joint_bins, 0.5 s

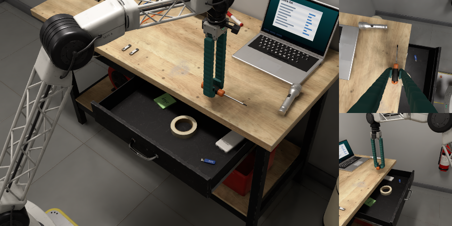R joints 19 29 69 0 83 68, 904 -288 228, -1 1 -100, -100 -5 1, 31. Torso joints 182. Camera -112 -1041 1383, 50 49 -72, 66 -75 -5

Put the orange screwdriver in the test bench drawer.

116 101 174 127 108 142 0 128
